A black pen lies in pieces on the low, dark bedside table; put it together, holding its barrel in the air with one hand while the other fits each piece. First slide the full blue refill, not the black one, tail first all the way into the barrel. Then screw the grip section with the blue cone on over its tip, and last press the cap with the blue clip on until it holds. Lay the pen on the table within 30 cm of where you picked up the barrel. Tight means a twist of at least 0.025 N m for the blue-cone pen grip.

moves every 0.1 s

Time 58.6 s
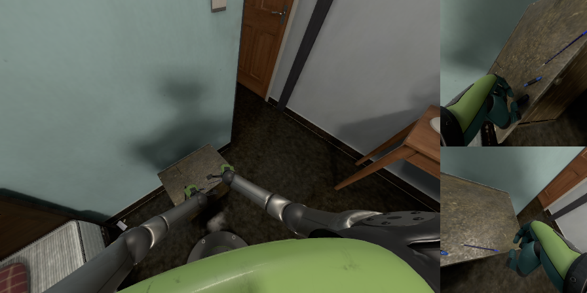C554 R506720354495600500498500600006t518532606i518562608m507544574r490540566l478539560e565634277 L457733327482598492543501410005t517467604i518438605m506457569r491460561l479460555e434631257

L455486486503483494500m500500502l500500502e454499480
L460490488503483494500i500498500m500500502r499500502l500500502
L481496495m500500503l500500502
L496500499500498499500
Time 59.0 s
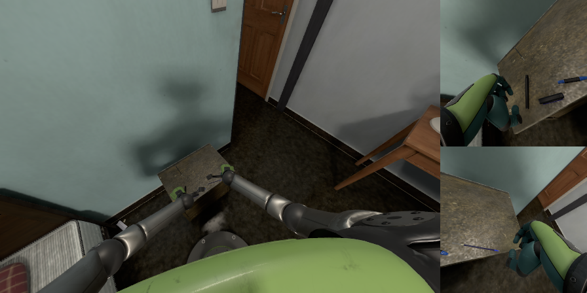C554 R506720354495600500498500600006t518532606i518562608m507543574r490540566l478539560e565634277 L443728322491599493561500421014t517474607i517432608m506457573r490461566l479461559e420630250

hold
L500500500r500499500
L490496498502491497500l500501500
L473491494505476491500
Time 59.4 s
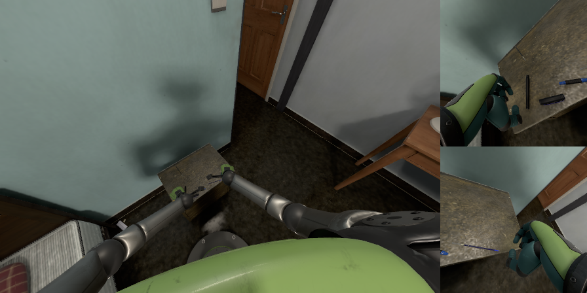C554 R506720354495600500498500600006t518532606i518562608m507543574r490540566l478539560e565634277 L441728322493600494565500424014t517474607i517432608m506457574r490460566l479461560e419630249

L469489493506470489500
L478490496505472490500
L491492501504475491500e498501496
L499493503504476491500
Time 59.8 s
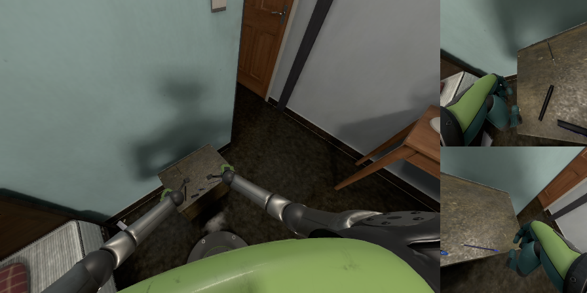C554 R506720354495600500498500600006t518532606i518562608m507543574r490540566l478539560e565634277 L433724321509600501588493453014t517474607i517432608m506457574r490460566l478461560e415631243

L511495508504476491500
L525498512504477492500
L530505513503481493500
L524514511503487495500
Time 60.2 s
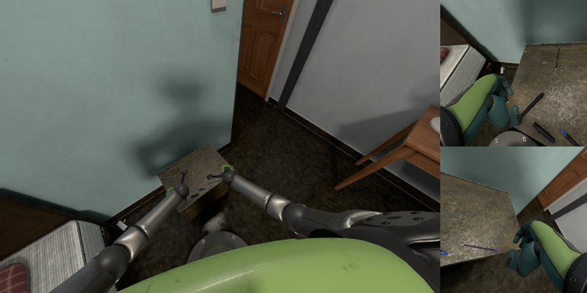C554 R506720354495600500498500600006t518532606i518562608m507543574r490540566l478539560e565634277 L441723326520597513598481489014t517474607i517432608m506457574r490460566l478461560e425633247

L515517508502493498500
L507515504500497499500
L502510501500499500500
hold
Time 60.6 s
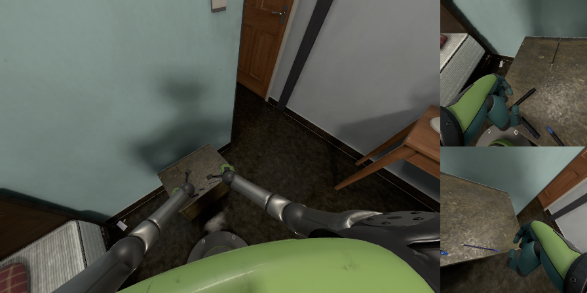C554 R506720354495600500498500600006t518532606i518562608m507543574r490540566l478539560e565634277 L445729328521596516598479496014t517474607i517432608m506457574r490460566l478461560e433633251

L500501500
hold
hold
L501503501
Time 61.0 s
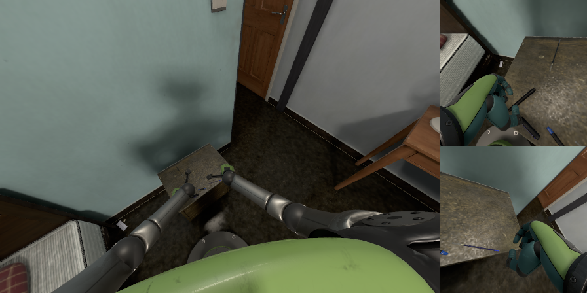C554 R506720354495600500498500600006t518532606i518562608m507543574r490540566l478539560e565634277 L445730328521596516598479495014t517474607i517432608m506457574r490460566l478461560e433633252

L502509503
L502513504
L502517503
L501516502500501500500
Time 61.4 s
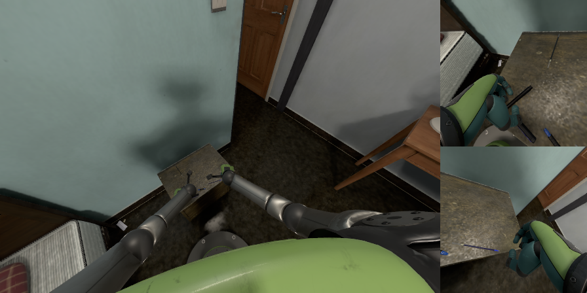C554 R506720354495600500498500600006t518532606i518562608m507544574r490540566l478539560e565634277 L447736329521596516598479495014t517474607i517432608m506457574r490460566l478461560e439631256

L499512500
L498508499
L499506498
L500504498
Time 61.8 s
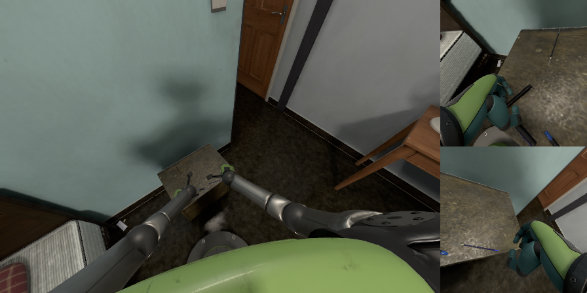C554 R506720354495600500498500600006t518532606i518562608m507543574r490540566l478539560e565635277 L446739330521596516598480494014t517474607i518433607m506457574r490460566l478461560e442630260

L500504498
Li499499502
hold
Lt500499499i499498502
L501504498t501495500i500503502
L501505498i500503501e500498505
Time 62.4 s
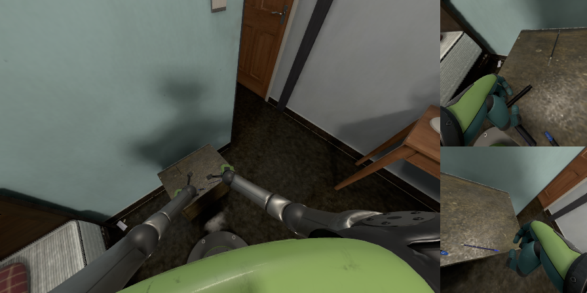C554 R506720354495600500498500600006t518532606i518562608m507543574r490540566l478539560e565634277 L445739330520597517598481494012t517472606i518434607m506457574r490460566l478461560e443630260

Li500504501
Lt500497500i500504501
hold
Lt500498500i500504501
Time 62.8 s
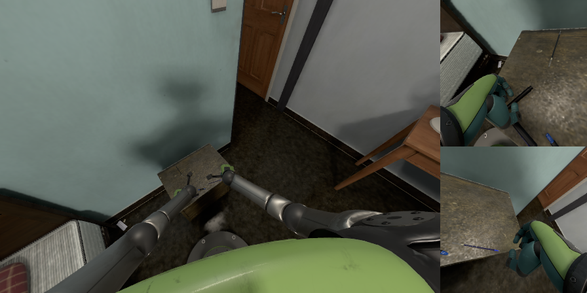C554 R506720354495600500498500600006t518532606i518562608m507544574r490540566l478539560e565634277 L445739330519597517598481495006t518468607i518437607m506457574r490460566l478461560e442630261

Lt500498500
Lt500498500i500504501
Lt500498500i501504501
Lt500498499i501504500
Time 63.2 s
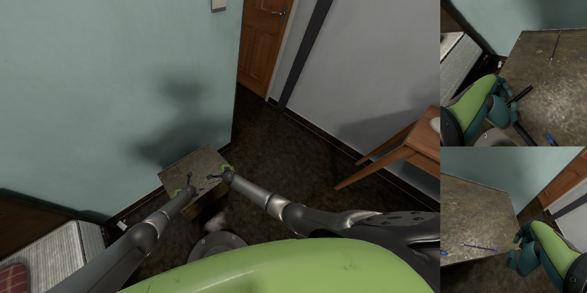C554 R506720354495600500498500600006t518532606i518562608m507544574r490540566l478539560e565634277 L445739330519597517598481495003t517466607i518439608m506457574r490460566l478461560e442630261

Lt500498499i501505500
Lt500498500
Lt500498500i500504500
Lt500502500i499500500
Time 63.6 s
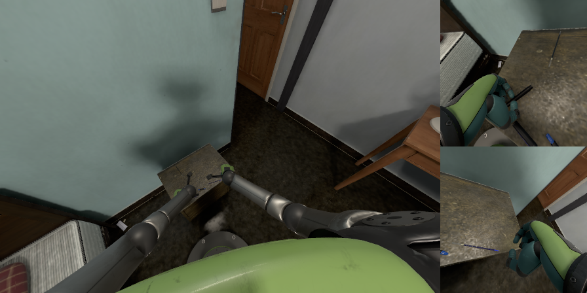C554 R506720354495600500498500600006t518532606i518562608m507543574r490540566l478539560e565634277 L445739330519597517598481495000t518464606i519441608m506457574r490460566l478461560e442630261

Lt500500499i500502499m500500499r500500499
L504504498t500499498i500503498m500500497r500500498l501499498
L503503498t501497498i501504499r500500497
L503499498t500498499m500500497l501499498
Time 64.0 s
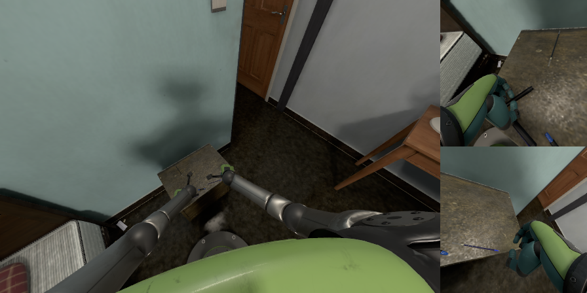C554 R506720354495600500498500600006t518532606i518562608m507544574r490540566l478539560e565634277 L445739330520597516598481494000t518464605i519442606m506456572r490460564l479461558e442630261

L502495498r500499498l500500498
L500488499t500496499i500504499m500500498r500499498l500500498
L500482500i500505498m500500498r500499498
L500486500t501495498m500500497r500500497l500499498
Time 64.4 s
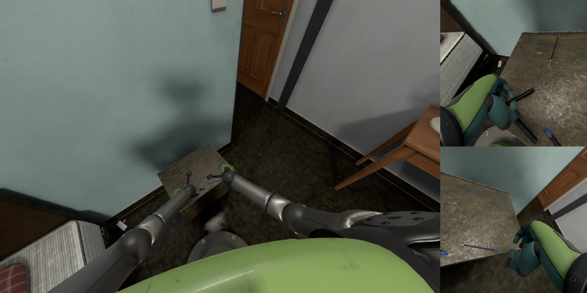C554 R506720354495600500498500600006t518532606i518562608m507543574r490540566l478539560e565634277 L446735329521596516598480495000t517464606i519443607m506456570r490459562l479460556e436631256

Lt501494497i501506497m500500497r500500497l501499498
L500499500m500500497l501499498
Lm500500497r500499497l500499498
Ri500499500 Lm500500497l500500498
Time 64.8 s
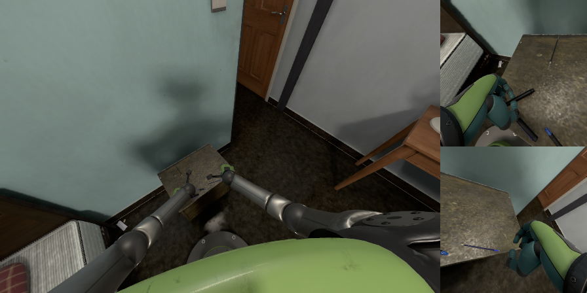C554 R506720354495600500498500600006t518532606i518562608m507544574r490540566l478539560e565634277 L446732329521596516598479495000t518464606i519443607m506456566r490459559l479459553e435632255

R498503500500498500500t500502500i500498499 L501497500500500499500m500499498r500499498l500500498
R494507499500495499500t500506498i501494497m500500498r500500498l500500498 L502492501501502498500
R487513498500490498500t500502499i500498499m499500500r499500500l501500500 L504486501503506494500m500499499r500499498l500499499
R481520497501485497500t500506497i501494497m500500498r500501498l501500498 L508481502506511490500
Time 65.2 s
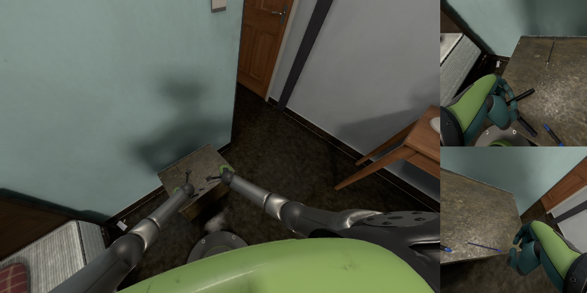C554 R503723354496600500490500599000t518536605i519558606m506543573r490540565l479539558e563634279 L447729329526595517596475490000t518464606i519443607m506455564r490458557l478459551e430632251

R481520497501486497500t500497501i500502501m500500502r500500502l500500501 L511478503508516486500e464499478
R486515498500489498500t500498502i500502502l500500501 L514478503509519484500t501492496i502508496e463495480
R492508499500494499500 L514478503509519483500t501491496i502509495e466493484
L515478503510519482500t501489495i502510494e468491489
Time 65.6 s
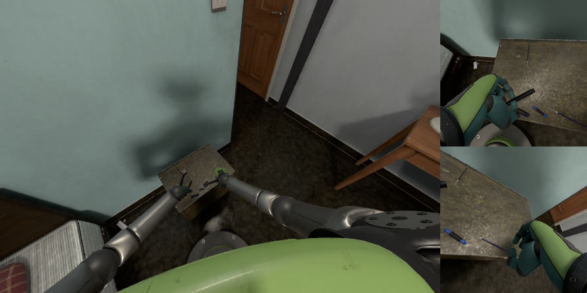C554 R497730353500600500473500596002t518534606i519560608m506543574r490540566l479539560e556633282 L454719331551584519583458462000t518464606i519444608m506455563r490457556l478458551e416631243

L515479504510519482500t501488494i501511493
L514479505509519483500t502487492i502512492
L511482504508516486500
L506488503505510491500
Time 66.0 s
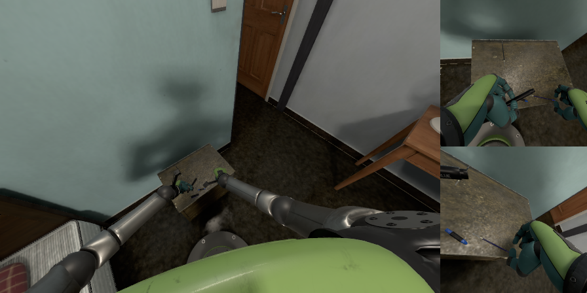C554 R497730353500600500473500596003t518534607i519560608m506543575r490540566l479539560e556633282 L461709332573567512558448437000t518463606i519444607m506455563r490457556l478458551e404626243

L503494502503505495500t500489494i502511493m500500499
L501498501501502498500t500490495i502509494
Lt500495498i501506497
hold
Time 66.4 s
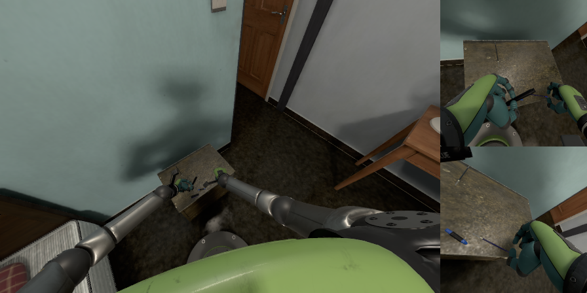C554 R497730353500600500473500596003t518534607i519560608m506543575r490540566l479539560e556633282 L462707332577563510552448433000t517463606i521444608m506455562r490457556l478458551e402624244

Li500506496
R500504499
R499510497
R498515497
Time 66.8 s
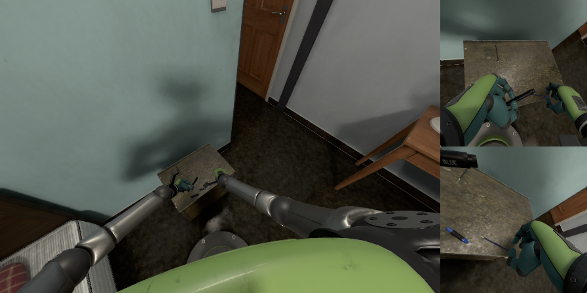C554 R497731353500600500473500596003t518534607i519560608m506543575r490540566l479539560e554633282 L462707332577563510552448433000t518463606i519444608m506455562r490457556l478458551e402624244

R498518498500501500500
R500516500
R501512502
R502509504
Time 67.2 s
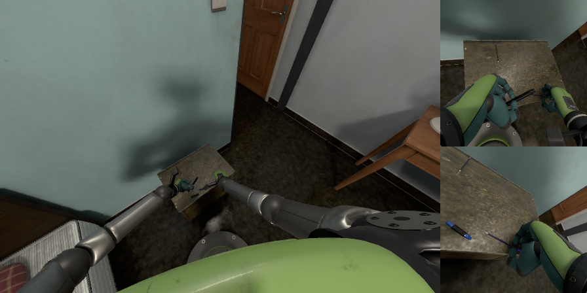C554 R497739352500600500474500597003t518534607i519560608m506543575r490540566l479539560e546632284 L462707332577563510552448433000t518463606i519444608m506455562r490457556l478458551e402624244

R502506503
R501503501
Ri499501500
Ri499501501
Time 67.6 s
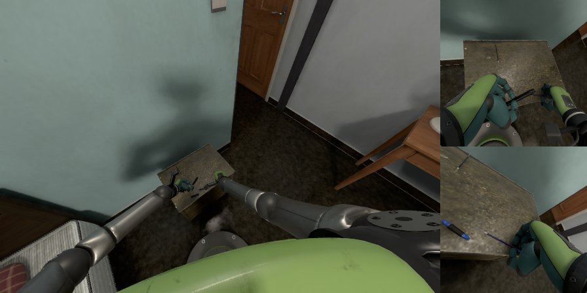C554 R497740353500600500474500597002t518534606i518559607m506543575r490540566l479539560e543631285 L462708332577563510552448433000t518463606i519444608m506455562r490457556l478458551e402624244

Rt500499500
Rt500500501
Rt500504500i500496501
R501502499
R501503499t500504500i501496500
Ri501495500
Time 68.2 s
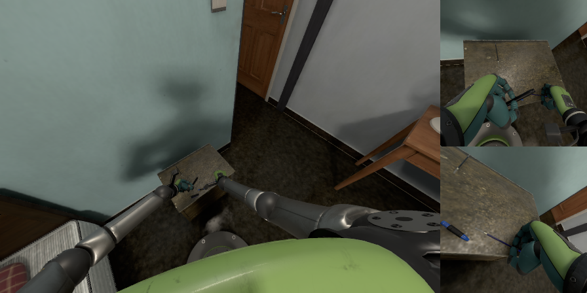C554 R497740354499600501474499597000t518537606i519556607m506543575r490540566l479539560e542631286 L462708332577563510552448433000t518463606i519444608m506455562r490457556l478458551e402624244

Rt500502500
Ri500496501
Rt500498500i499500500
R502503497t500500499i500498499m500500498r500500498l500500499
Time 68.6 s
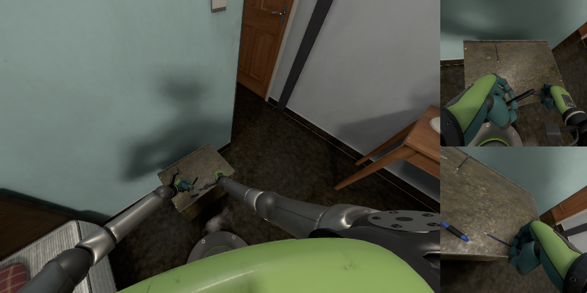C554 R497740354499600501474499597000t517538606i519553607m507543575r490540566l479539560e542631286 L462707332577563510552448433000t518463606i519444608m506455562r490457556l478458551e402624244

Rt501503497i501497497m500500497r500500497l501500497
Rm500500497
Rt501504498i501496499m500500497r500500497
R501501498t501507497i501493498m500500497r500500497l500500497
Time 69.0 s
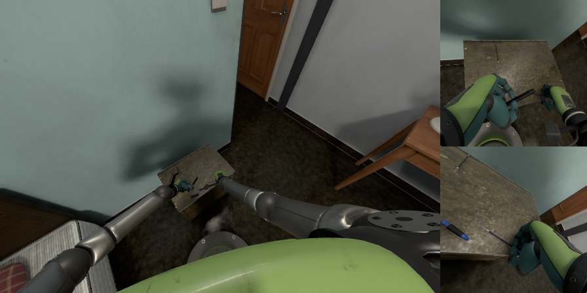C554 R497740354499600500474499597000t518538605i520553606m507544571r490540563l479539557e542631286 L462708332577563510552448433000t518463606i519444608m506455562r490457556l478458551e402624244

R501500498t501510495i502490496m500500497
R501497498t501511494m500500497r500500497
R502493499t501512493i502490494m500500497r500500497l501501498
R501487501i502489493m500500497l501501498
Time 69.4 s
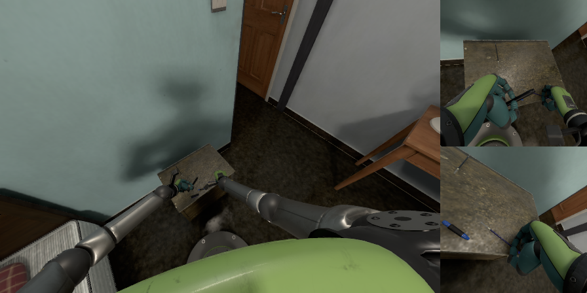C554 R497739353500600500474500597000t518538606i519552607m507544568r490540560l479539554e546632284 L462708332577563510552448433000t518463606i519444608m506455562r490457556l478458551e402624244

R500483500m500500497r500501497l500501498
R500486500t501512494m500500497l500501498
R500493499
hold
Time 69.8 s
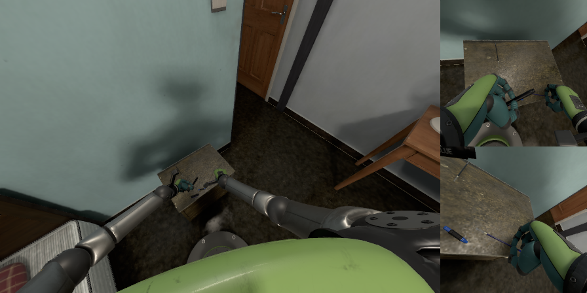C554 R497733353500600500474500597000t517539606i520552608m507544564r491541557l479541552e552633282 L462708332577563510552448433000t518463606i519444608m506455562r490457556l478458551e402624244

Rt502511494m500501499r499501499l500501499
hold
R499495501 L499500501499502500500
R499488503501498499500r500502499 L497500504497506499500
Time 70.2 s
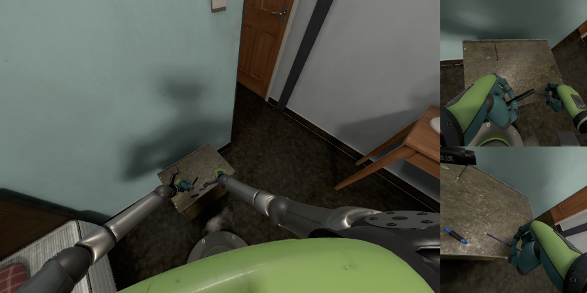C554 R497732353500600500474500597000t518539606i520552608m507545563r490541556l478542551e553633282 L462708332577563509551447432000t518463606i519444608m506455562r490457556l478458551e402624245

R497476506503496497500 L492499509495510499500
R493462509506493496500e521498504 L488498513493515500500t501494497e499485531
R491454512508491494500e523496508 L487497515491519500500t501493497i501507496e508489532
R489447515510489493500e520494511 L488496517490521499500t501494497i501506496
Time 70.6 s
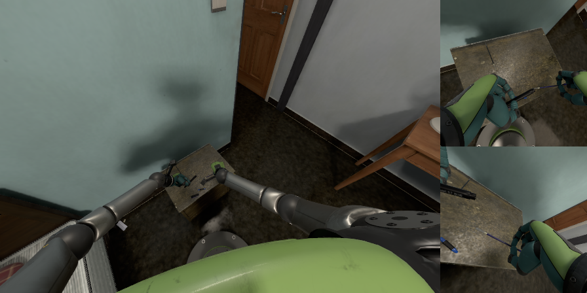C554 R494714358507599511463492592000t518539606i520552608m507545563r490543556l478542551e561632284 L456707337576562482533438429000t518464606i519444608m506455562r490457556l478458551e402618258

R487443516511488492500e517492514 L488496516491519498500t501493496i502508495
R487442517511487492500i502488491 L492496511493515498500t501491495i502509494
R487450514509488493500 L496498506496509499500t500492496i501508495
R486463508507491495500 Lt500495497i500506496
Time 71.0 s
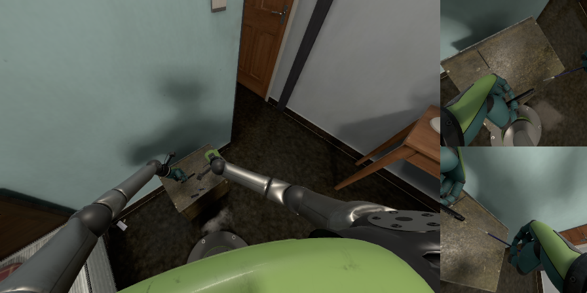C554 R488691365514595528445484582000t518539606i519552608m507545563r490543556l478542551e567628290 L453705341573558463518431430000t518463606i519444607m506455562r490457556l478458551e411615270

R487478502505494496500 L499500500500501501500
R489492498
R492501497 L500500500
hold
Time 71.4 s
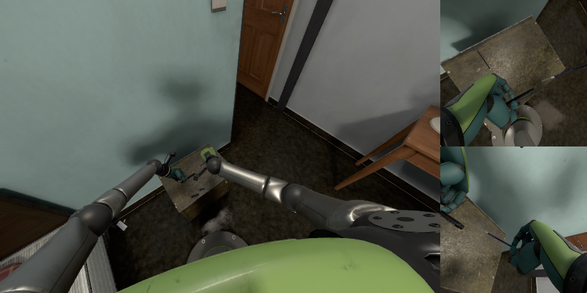C554 R484687365516594531442483579000t518539606i519552608m507545563r490543556l478542551e566628292 L453705341572558462518432429000t518464606i519444607m506455562r490457556l478458551e411615271

hold
hold
R501504499498499503500
R502510499496498507500
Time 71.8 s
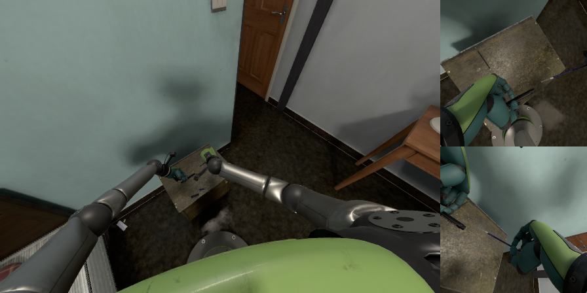C554 R484689364512595530442483579000t518539606i519552608m507545563r490543556l478542551e566628291 L453705341572558462518432429000t518464606i519444607m506455562r490457556l478458551e411615271

R504516498493497510500
R504519497491496512500
R503516498492497511500
R503511499495498508500
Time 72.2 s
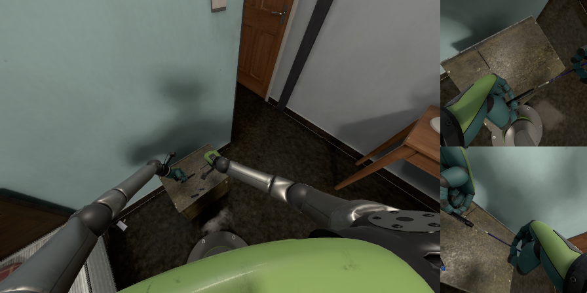C554 R485696363496598519441482579000t518539606i519552608m507545563r490543556l478542551e570627292 L453705341572558462518432429000t518464606i519444607m506455562r490457556l478458551e411615270

R501506499497499505500
hold
hold
hold
R498500499
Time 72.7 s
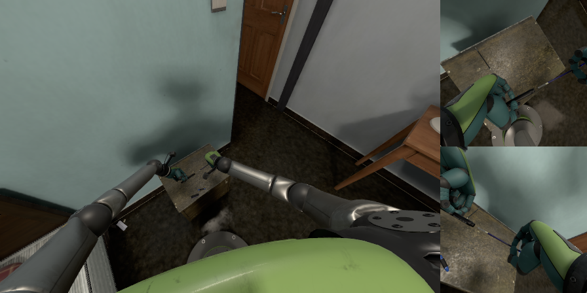C554 R485697363493598517441482579000t518539606i519552608m507545563r490543556l478542551e571627292 L453705341572558462519432429000t518464606i519444607m506455562r490457556l478458551e411615271

R496500498
R494501497500499499500
R494502496
R494502496
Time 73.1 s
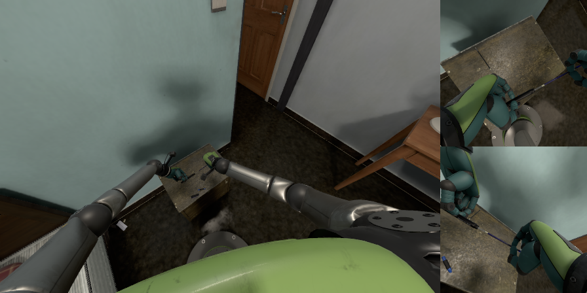C554 R483697362494598517440483578000t518539606i519552608m507545563r490543556l478542551e570627292 L453705341572558462518432429000t518464606i519444607m506455562r490457556l478458551e411615270

R496502497
R498501499
Rt501510495
hold
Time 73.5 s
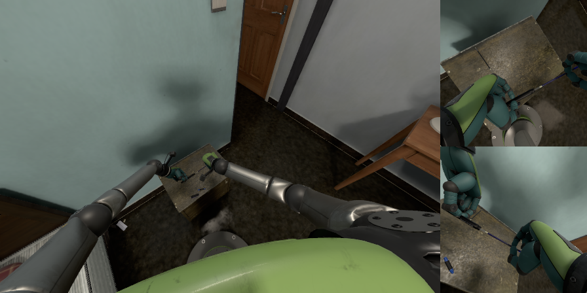C554 R482698361494598517440483578000t518539606i519552608m507545563r490543556l478542551e569628291 L453705341572558462518432429000t518464606i519444607m506455562r490457556l478458551e411615271

hold
R498501498
R495502496500501501500
R489504493
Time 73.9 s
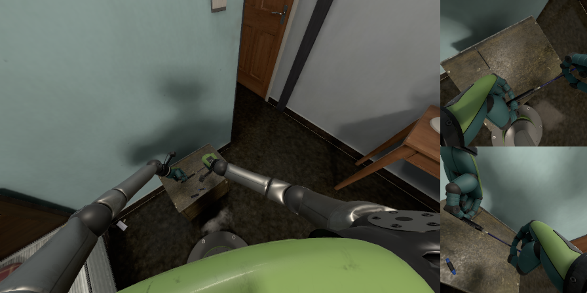C554 R480699360493598517441482579000t518539606i519552608m507545563r490543556l478542551e568628290 L453705341572558462518432429000t518464606i519444607m506455562r490457556l478458551e411615271

R484505491
R480505488e484504495
R478506486e483505494
R478506487e482505493
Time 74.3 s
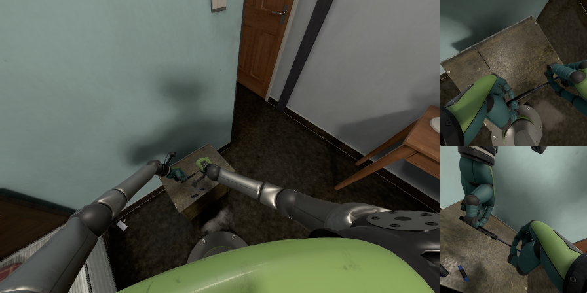C554 R472701354493598517441482579000t518539606i519552608m507545563r490543556l478542551e561631288 L453705341572558462518432429000t518464606i519444607m506455562r490457556l478458551e411615271

R480506488
R485504490
R490503493
R494502497
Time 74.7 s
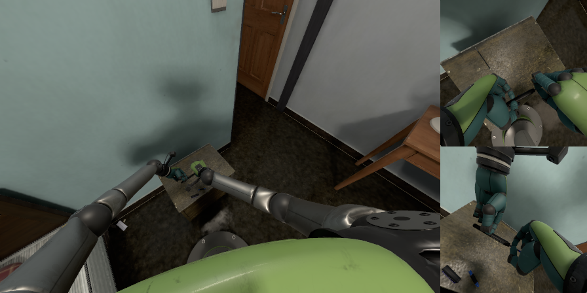C554 R466703351493598517441482579000t518539606i519552608m507545563r490543556l478542551e555632285 L453705341572558462518432429000t518464606i519444607m506455562r490457556l478458551e411615271

R496501498
hold
R499500499i503487490
Lt500493497i501507495
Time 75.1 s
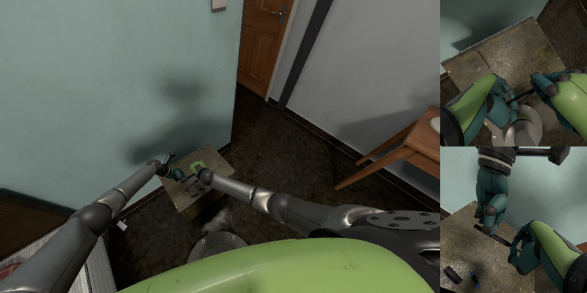C554 R465703350493598517441482579000t518539606i519552608m507545563r490543556l478542551e554632285 L453705341572558462519432429000t518464606i519444607m506455562r490457556l478458551e411615270

Lt501492497i502508495
Rt501508497i502490493 Lt501489495i502510493
Rt500503499i500496498 Lt501491496i502509494
Rt500499500i500501500 Lt501490495i502510494
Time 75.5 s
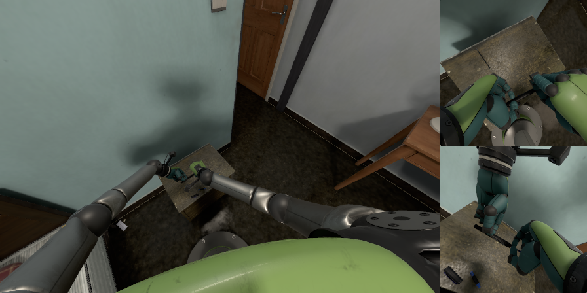C554 R465703350493598517441482579000t517539606i519552608m507545563r490543556l478542551e554632285 L453705341572558462519432429000t517464606i519444607m506455562r490457556l478458551e411615270

Rt500498500 Lt502488494i503511493
Ri500502500 Lt501490495i502510494
Rt500497500i499503500 Lt501494497i502507496
Rt500494500i499508500m500500502r500499501l500499501 Li502506496
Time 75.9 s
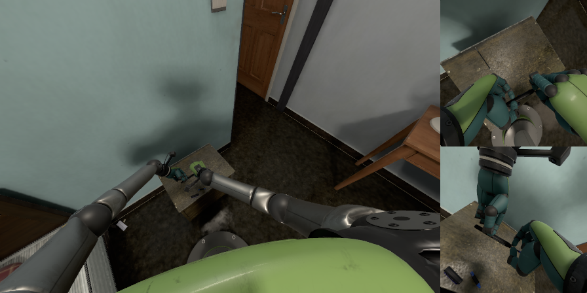C554 R465703350493598517441482579000t517536606i519555608m507545563r490543556l478542551e554632285 L453705341572558462518432429000t518464606i519444607m506455562r490457556l478458551e411615270

Rt500489500i498515499m500499506r500499502l501497503 Li501506496
Rt500490501i498516499r500499505l500499504
Rt500494501i499508500m500500506r500499504l500499503 Lt500495498
Rt500498500i500501501m500500506r500499506l500500506
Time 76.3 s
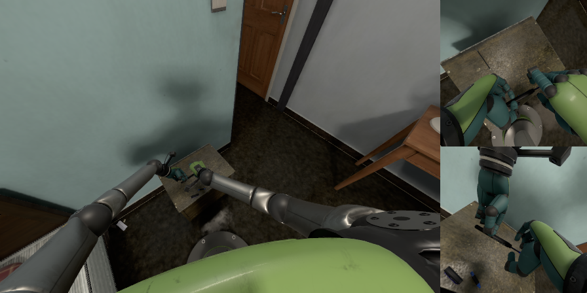C554 R465703350493598517441482579016t517526607i517570607m507544569r490541560l478540554e554632284 L453705341572558462518432429000t518464606i519444607m506455562r490457556l478458551e411615271

Rr500499505
Rr500499505
Rr500500502
Rr500500501
hold
Rr500500501
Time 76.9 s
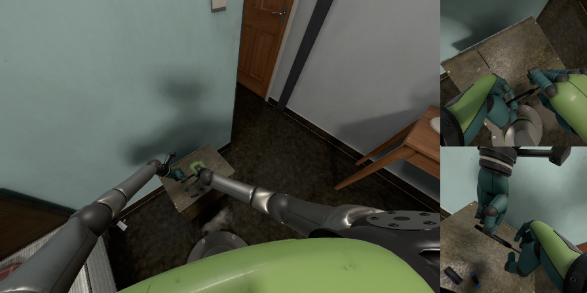C554 R465703350493598517441482579015t517526606i517568608m507544574r490540565l478540559e554632284 L453705341572558462518432429000t517464606i519444607m506455562r490457556l478458551e411615271

R501496500
R504491500
R511483502
R518475505 L500499500500500499500
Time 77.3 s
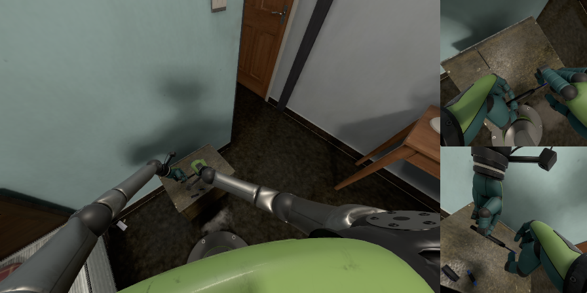C554 R468697351493598517441482579015t517526606i517568608m507544574r490540566l478540559e558632285 L453705341572558462518432429000t517464606i519444607m506455562r490457556l478458551e411615271

R531472507499501500500 L498493499500501498500
R539477505498501500500e542490508 L494485497501502496500
R536494498497501499500 L490471496502504492500
R525515489496501499500 L490460494503505488500
